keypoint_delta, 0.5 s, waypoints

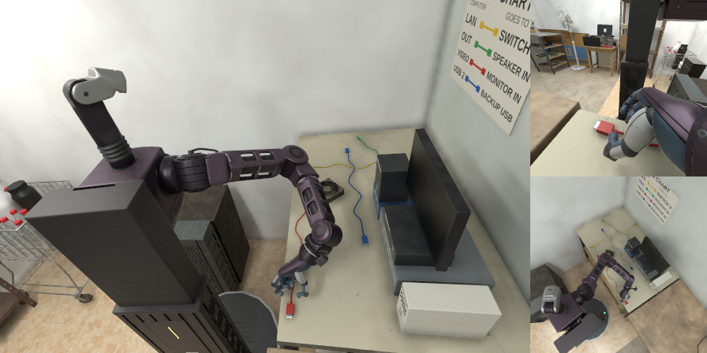R -62 720 370, -13 79 -60, -98 0 20, 22, tips 14 16 91, 14 63 92, 5 37 62, -8 34 56, -18 33 50. Base. Camera 1632, -11 62 78, 98 18 0

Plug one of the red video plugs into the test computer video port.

R496512490492500502508500498t501507498i501493498m500500498r500500498l500500498 B500500501
